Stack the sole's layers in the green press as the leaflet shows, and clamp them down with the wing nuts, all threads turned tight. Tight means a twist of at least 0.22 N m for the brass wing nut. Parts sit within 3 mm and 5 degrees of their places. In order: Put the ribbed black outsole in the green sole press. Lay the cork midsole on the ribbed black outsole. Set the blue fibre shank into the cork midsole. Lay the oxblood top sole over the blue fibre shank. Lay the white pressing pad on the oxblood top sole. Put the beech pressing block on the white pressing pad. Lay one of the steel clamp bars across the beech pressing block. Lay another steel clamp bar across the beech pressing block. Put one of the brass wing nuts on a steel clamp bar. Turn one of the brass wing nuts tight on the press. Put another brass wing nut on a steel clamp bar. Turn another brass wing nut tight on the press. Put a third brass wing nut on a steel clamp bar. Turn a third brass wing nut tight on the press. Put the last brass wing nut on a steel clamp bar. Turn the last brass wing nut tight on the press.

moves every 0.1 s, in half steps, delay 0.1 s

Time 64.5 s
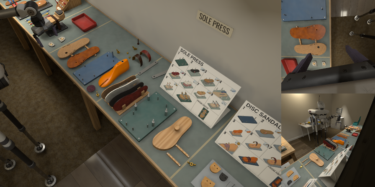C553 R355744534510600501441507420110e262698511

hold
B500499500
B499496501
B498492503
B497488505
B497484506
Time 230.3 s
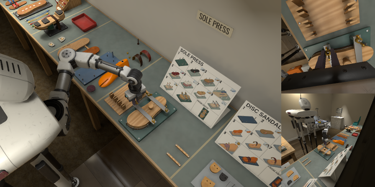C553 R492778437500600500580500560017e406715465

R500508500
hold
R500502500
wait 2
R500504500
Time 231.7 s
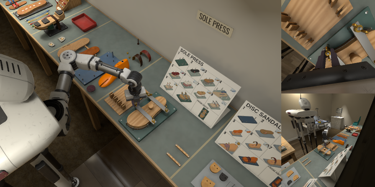C553 R492781437500600500599500514017e406718465

R500502502500614500500
R502502502500576500500
hold
hold
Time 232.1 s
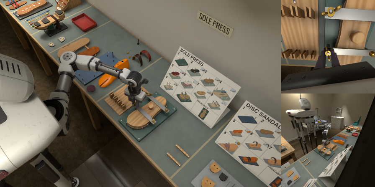C553 R492781437500600500584500445017e406721466

hold
R502502502500500500523
hold
hold
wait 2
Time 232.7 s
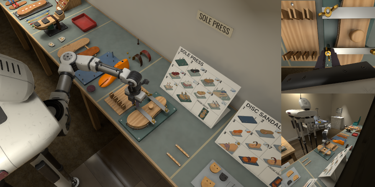C553 R492782437500600500582500443025e406722466

hold
hold
hold
R485494492500494500500
R460480480500480500500e466482499
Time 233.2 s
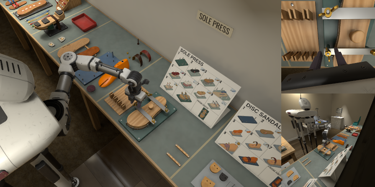C553 R492782437500600500582500443040e406722466

R443476484500470500500e448474497
R445486505500464500500
R467498533500464500500
R490502555500464502500
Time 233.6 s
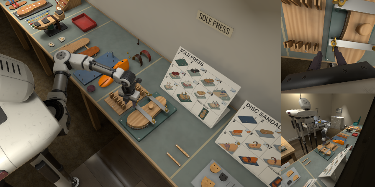C553 R483778435501600500591499458040e397718465

R519500554500464502500
R541500534500464500500
R548502499500464500500e550492501
R542502464502464500500e554488499
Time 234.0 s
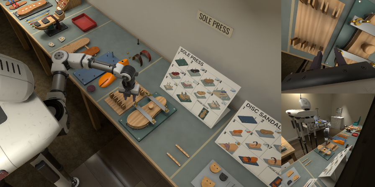C553 R485778444500600499598500482039e397719465

R524500440502464500500e538486500
R501500428500466498500e522488498
R476500439500466498500
R457500466500466500500
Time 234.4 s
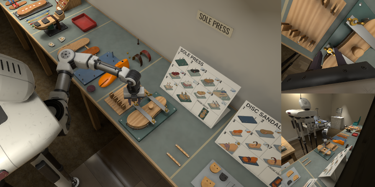C553 R490779435500600500600500508040e405716465

R451500503498464500500
R458500538498464500500
R482500555500464500500
R513502554500464502500e500492498
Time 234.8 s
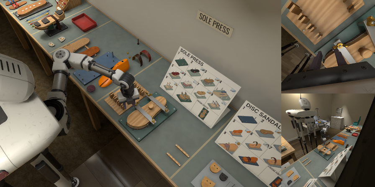C553 R482779433501600500595499531040e397716465

R537502530500464502500
R552500499500464500500
R553500469502464500500
R544500444502464500500
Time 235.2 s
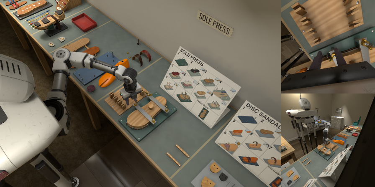C553 R487779439500600499584501554039e401715465

R518500436500466498500e539486496
R487500444500466498500
R461500472500466498500
R445500505498464500500
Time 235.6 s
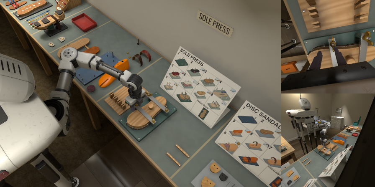C553 R492779428500600500568500573040e409712464

R452500533498464500500
R477500550500464502500e456494500
R512502545500464502500e496494500
R543502530500464500500e534494499
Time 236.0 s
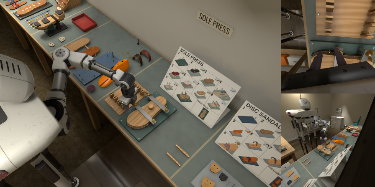C553 R484779432500600500548500588039e399712464

R562502506500464500500e558498500
R568500483502466500500e575492495
R554500459502466500500e569490493
R525500448500466498500
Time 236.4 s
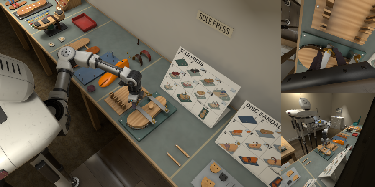C553 R494779435500600500524500597040e409711464

R484500454500464498500
R453500471500464500500
R442500496500464500500
R451500523498466500500e444490500
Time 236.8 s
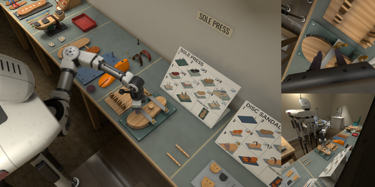C553 R493779427500600501500499600040e411709463

R480500544498466500500e464492498
R513500552500464502500
R544502543500464502500
R568502527502464500500
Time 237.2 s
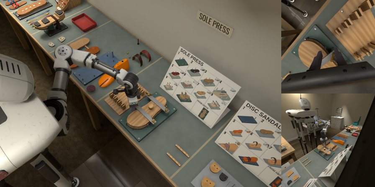C553 R489779433500600499476501597039e404708463

R549502515502472498500
R497504508e492494499
R461508506500496500500e460494502
R470512503
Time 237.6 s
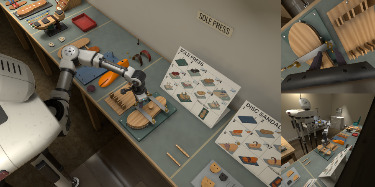C553 R496780437500600500458500591040e410708463

R492514499
hold
hold
hold
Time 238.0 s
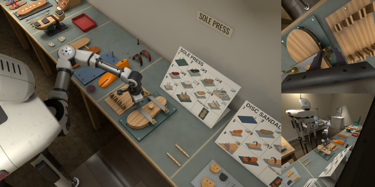C553 R492782437500600500458500591040e407708464

hold
R500502500500544500460
R500500500500590500500e498516504
R500500500500614500500
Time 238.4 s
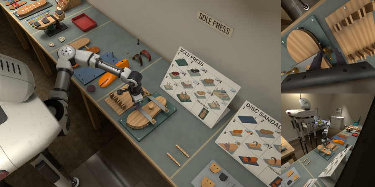C553 R492782437500600500466500594040e407709464

R500500502500616500500e498516504
R500502500500616500500
R500500502500616500500e500514502
R500500502500616500500
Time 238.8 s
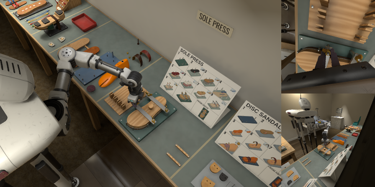C553 R492782437500600500544500590016e406713465

R500500502500616500500e500514502
R500500502502616500500
R500500502502616500500e500514502
R500500502500616500500
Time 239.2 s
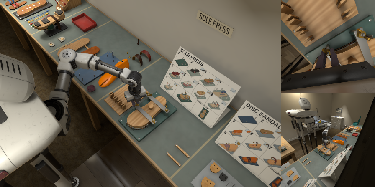C553 R492782437500600500595500530016e406716465

R500500502500610500500e502510500
R500500502500574500500
hold
hold
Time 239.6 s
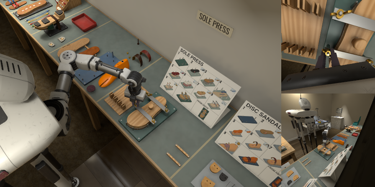C553 R492782437500600500593500463016e406719466

hold
R500500502502504500519
hold
hold
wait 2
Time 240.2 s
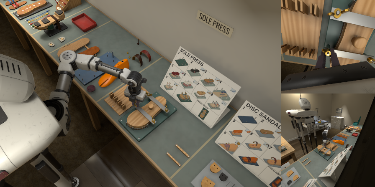C553 R492782437500600500592500461022e406719466

hold
R500494498
R500484498
R496464502504500498506
